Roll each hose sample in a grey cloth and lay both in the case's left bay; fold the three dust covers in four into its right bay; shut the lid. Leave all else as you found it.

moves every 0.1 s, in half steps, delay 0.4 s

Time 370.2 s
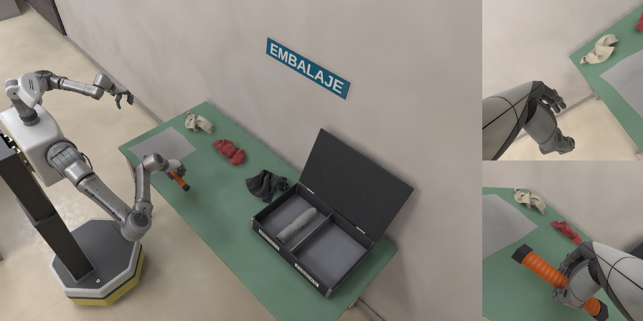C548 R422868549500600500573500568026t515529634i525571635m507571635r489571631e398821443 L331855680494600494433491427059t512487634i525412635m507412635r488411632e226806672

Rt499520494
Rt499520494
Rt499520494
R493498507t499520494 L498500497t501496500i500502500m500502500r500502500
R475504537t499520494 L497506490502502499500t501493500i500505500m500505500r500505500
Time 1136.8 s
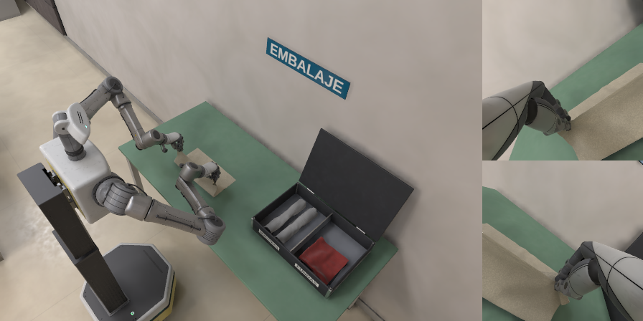C548 R473871552517597516570477568000t517542634i522555636m507552636r489552631e475827443 L424871603516597516430523433000t517458636i523446636m506447636r489448632e337785626

R523530523509500491500t503529487 L525530524506500491500t504465484e511528492
R521534519510500490500t503529487 L522532521509500491500t504465484e510538490
R520536518512500489500t503529487 L518534519510500490500t504465484e511544487
R520536518512500489500t503529487 L517536517511500487500t504465484e508544487
R515536514509498491500t503529487 L515536514509500489500t504465484e510542486
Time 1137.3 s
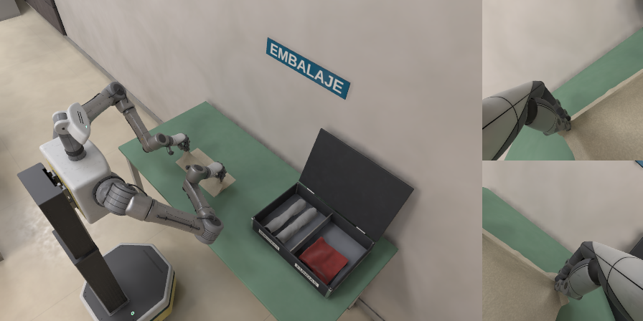C548 R481879560523595522568468566000t517542634i522555636m507552636r489552631e472832446 L432879610523595522432532434000t517458636i523446636m506447636r489448632e340793624

R510538510507498493500t503529487 L511538509507500493500t504465484e511540485
R503526505505500494500t503529487 L505524507504500495500t504465484
Rt503529487 L501508502t504465484
Rt503529487 Lt504465484
Rt503529487 Lt504465484
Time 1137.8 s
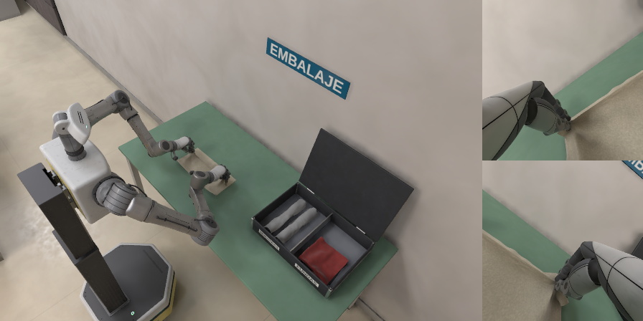C548 R486889565531590530565457563000t517542634i522555636m507552636r489552631e467839447 L438890615531590530435543437000t517458636i523446635m506447636r489448632e343804621

Rt503529487 Lt504465484
R500498500t503529487 Lt504465484
Rt503529487 Lt504465484
Rt503529487 Lt504465484
Rt503529487 Lt504465484
Rt503529487 Lt504465484
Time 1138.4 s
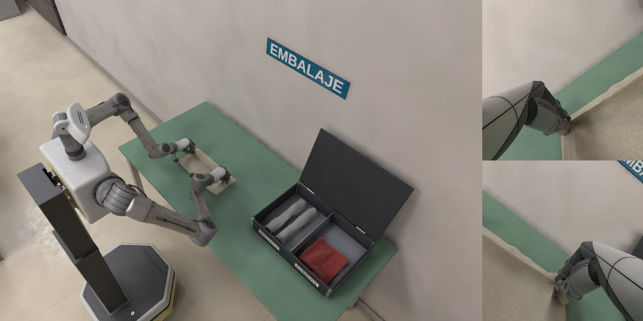C548 R487891565532590530564456563000t517542634i522555636m507552636r489552631e466840448 L438891616532590530435544438000t517458636i523446635m506447636r489448632e343806620

Rt503529487 Lt504465484
R498504497500500503500t503529487 L496502498t504465484
R498510497t503529487 L496510498500500503500t504465484
R497514495498500504500t503529487 L496514498498500504500t504465484
R497514495496500505500t503529487 L493512497497500502500t504466484
R496508498t502523490i500487494m499495496r500502500 L496508498497500502500t503472489i498512495m500506496r500498500
R497502500498500501500t500508496i502499498m499505498r500509500 L497502500498500504500t501490495i501498500m500496498r500491500
R499500498497500502500t499495500i502510500m500514501r500511500 Lt499504498i501491500m500487500r500485501
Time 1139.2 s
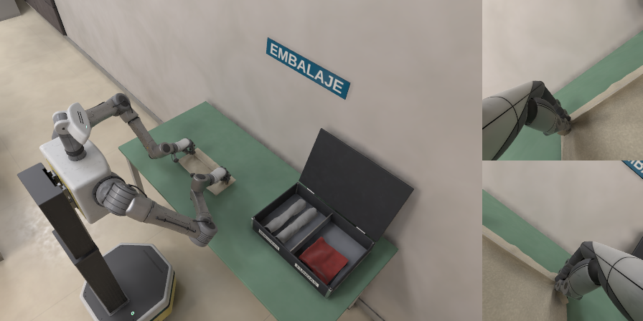C548 R486892565531590530565457563000t517542634i522555636m507552636r489552631e466841447 L438893615531590530435543438000t517458636i523446635m506447636r489448632e343807620

Rt499491501i499512500m500514500 L499498498498500501500t499509499i502486501m500487500r500490499
R499496498498500501500t498489501i499511500m500512500r500509500 L499498498497500502500t498512500i501489499m500488500r500492500
R499496498498500501500t500498500i500501500m500500499r500502500 Lt500503500i501499499m500500499r500501499
R500498500497500502500t500499500i500501500m500501500r500504500e508490511 L500498500497500502500t500501500i500501499m500501500r500499500
R501498502496500505500t499497500i500503500m500503500r500505500 L501498502496500505500t500502500i500499500m500498500r500496500
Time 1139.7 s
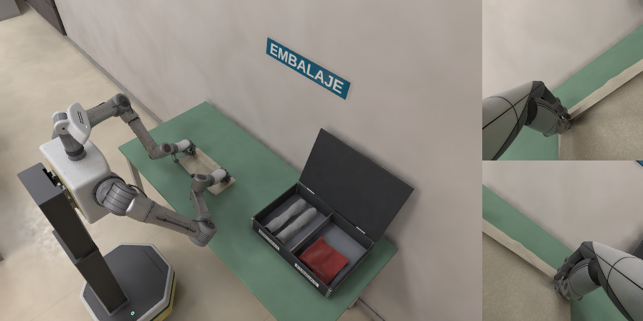C548 R486895564528592527566461564002t517542633i525560635m507560636r489561631e466840448 L437894615528592528434540437001t517457634i524440636m507440635r489438632e343807620

R501496502496500505500t499492500i500508500m500508500r500509500 L501496502496500505500t499507500i499493500m500493500r500491500
R500496500495500503500t499492500i500508500m500508500r500508500 L500496500495500503500t499509500i500492500m500491500r500491500
R500496500495500503500 L500498500495500503500r500494500
R501496502496500505500t500499500i501500500m500500501r500501500 L501496502496500505500t500501500i500499500m500499500r500500501
R505484504493500507500t500498500i500502500m500502500r500502500 L503482505493500507500t500502500i500498500m500498500r500498500e514474502
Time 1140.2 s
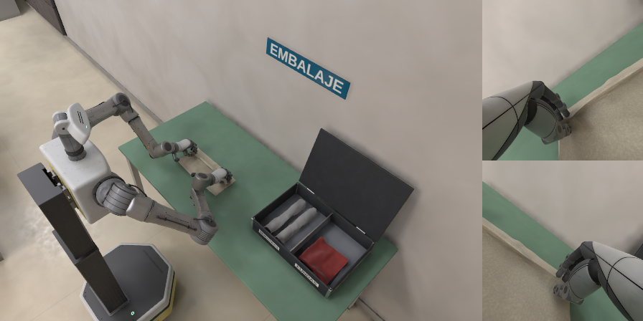C548 R486894565525594525567465565018t516534634i524568635m507568635r489568631e468838449 L437894616525594525432535435016t516466634i525433635m507433635r489433631e343805621

R509466509490500510500t499495500i500505500m500504500r500505500 L509466509491500511500t499504500i500495500m500495500r500495500e515452507
R510456510488500514500 L510458510489500513500t499505500m500495500e515446507
R510456510488500514500t500499500i500501500m500501500r500501500 L511456509488500514500t500501500i500499500m500499500r500499500
R509450509488500511500t500498500i500501500m500502500r500501500 L509450509488500514500t500502500i500498500m500499500r500498500
R507446507488500511500i500501500r500501500 L506444505488500511500t500502500m500498500
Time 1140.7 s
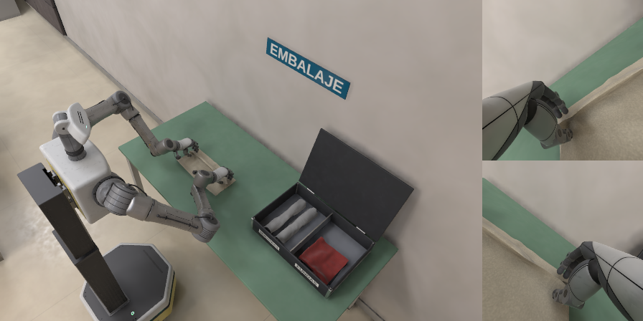C548 R487892565520596520569472567031t515527634i525574635m507574636r489575631e471833452 L438892616520596519431528433031t515473634i525426635m507426635r489426632e345798622

R506444505488500511500 L505444504490500510500m500498500e511440502
R505442507488500511500e523450525 L505444507491500511500e516436498
R506444505488500511500e520448525 L505444507491500511500e515438494
R506446505490500510500e515454524 L506444505491500511500
R502464503493500507500e508470519 L504464502493498507500
